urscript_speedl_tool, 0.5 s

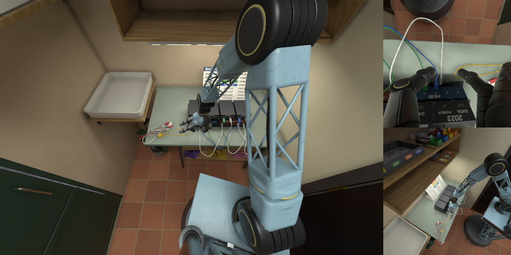R 52 793 504, -8 100 -3, -100 -8 2, 54, tips 0 -41 177, 30 123 158, 0 36 179, -30 125 157. Base. Camera 899, 0 83 55, 100 0 0

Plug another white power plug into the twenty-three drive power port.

speedl(in_tool([0.000, 0.000, 0.000, 0.00, 0.00, 0.00]), a=5)
rq_move(201)
set_thumb([0.000, 0.007, -0.001])
set_index([0.000, 0.000, 0.000])
set_middle([0.000, -0.009, 0.000])
set_ring([0.000, 0.000, 0.000])
set_base([0.000, 0.000, 0.000])
